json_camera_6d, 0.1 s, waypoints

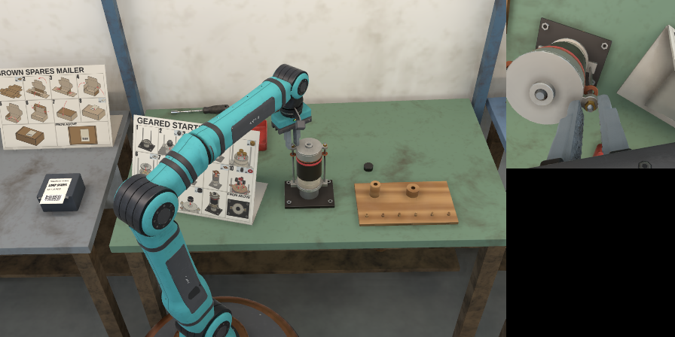R 119 -78 1774, 7 73 68, -87 38 -31, 17. Base. Camera 1391, -7 -73 -68
{"arm": {"position": [0.119, -0.078, 1.774], "rotation": [0.480, 0.573, -0.665, -0.874, 0.376, -0.307], "gripper": 0.017}, "base": [0.000, 0.000, 0.000]}

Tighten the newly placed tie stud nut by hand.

{"arm": {"position": [0.119, -0.077, 1.775], "rotation": [0.891, 0.262, -0.371, -0.449, 0.629, -0.634], "gripper": 0.017}, "base": [0.001, 0.001, 0.000]}
